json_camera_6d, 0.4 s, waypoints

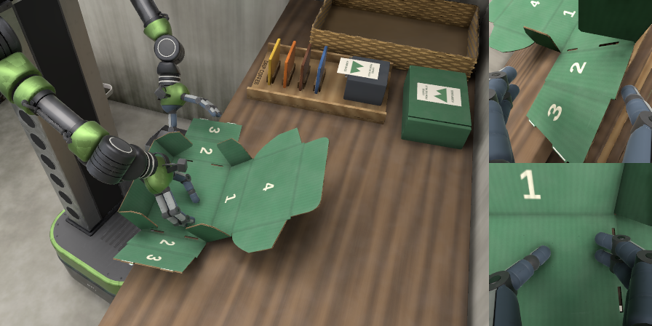R -125 104 1044, 56 69 45, -18 64 -75, 53, tips 0 -33 145, 12 37 146, -12 37 146. L -128 -90 1211, 57 78 -25, -70 62 36, 126, tips 0 72 145, 12 -71 147, -12 -71 147. Base. Camera 1687, 0 -67 -74
{"right": {"position": [-0.125, 0.104, 1.044], "rotation": [0.810, -0.339, -0.478, -0.178, 0.635, -0.752], "gripper": 0.053, "thumb": [0.000, -0.033, 0.145], "index": [0.012, 0.037, 0.146], "middle": [-0.012, 0.037, 0.146]}, "left": {"position": [-0.128, -0.090, 1.211], "rotation": [-0.436, 0.032, -0.899, -0.698, 0.619, 0.360], "gripper": 0.126, "thumb": [0.000, 0.072, 0.145], "index": [0.012, -0.071, 0.147], "middle": [-0.012, -0.071, 0.147]}, "base": [0.000, 0.000, 0.000]}

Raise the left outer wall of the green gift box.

{"right": {"position": [-0.126, 0.109, 1.055], "rotation": [0.821, -0.335, -0.462, -0.176, 0.621, -0.764], "gripper": 0.080, "thumb": [0.000, -0.059, 0.145], "index": [0.012, 0.037, 0.146], "middle": [-0.012, 0.037, 0.146]}, "left": {"position": [-0.110, -0.119, 1.174], "rotation": [-0.516, -0.002, -0.856, -0.670, 0.623, 0.403], "gripper": 0.126, "thumb": [0.000, 0.072, 0.145], "index": [0.012, -0.071, 0.147], "middle": [-0.012, -0.071, 0.146]}, "base": [0.000, 0.000, 0.000]}
